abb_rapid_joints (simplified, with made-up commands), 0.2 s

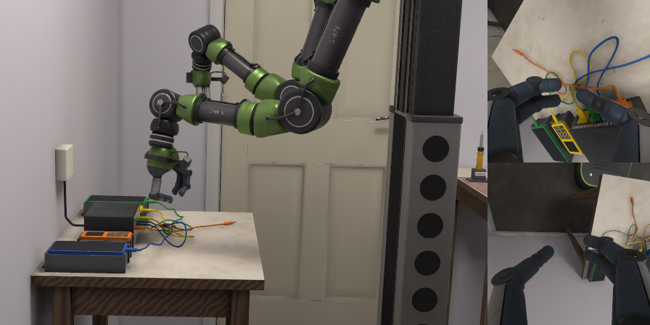R joints 29 9 113 -23 -101 -138, 443 -453 1082, -3 17 -99, -17 97 17, 40, tips 0 -29 145, 12 28 147, -12 28 147. L joints -24 14 80 -15 -89 -106, 495 8 927, -26 -32 -91, 58 70 -41, 18, tips 0 18 130, 12 -17 130, -12 -17 130. Torso joints 788. Base. Camera 393 1846 1347, -4 -98 -17, -100 3 3
T_ROB_R: MoveAbsJ [29.4,9.1,113.1,-23.2,-100.8,-138.2], v10, fine, tool0;
T_ROB_R: g_MoveTo 39.9;
T_ROB_R: Set_thumb [0.0,-29.1,145.3];
T_ROB_R: Set_index [11.5,28.0,146.9];
T_ROB_R: Set_middle [-11.5,27.9,146.7];
T_ROB_L: MoveAbsJ [-23.8,13.6,80.5,-15.0,-89.4,-106.2], v10, fine, tool0;
T_ROB_L: g_MoveTo 17.6;
T_ROB_L: Set_thumb [0.0,17.8,129.7];
T_ROB_L: Set_index [11.5,-16.8,130.5];
T_ROB_L: Set_middle [-11.5,-16.9,130.4];
Set_torso [787.5];
Set_base [0.0,0.0,0.0];

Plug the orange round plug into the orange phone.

T_ROB_R: g_MoveTo 40.3;
T_ROB_R: Set_thumb [0.0,-29.4,145.2];
T_ROB_R: Set_index [11.5,28.1,146.9];
T_ROB_R: Set_middle [-11.5,28.0,146.6];
T_ROB_L: MoveAbsJ [-31.6,11.7,82.0,-18.2,-82.5,-119.8], v200, fine, tool0;
T_ROB_L: g_MoveTo 17.4;
T_ROB_L: Set_thumb [0.0,17.7,129.8];
T_ROB_L: Set_index [11.5,-16.9,130.2];
T_ROB_L: Set_middle [-11.5,-16.5,130.2];
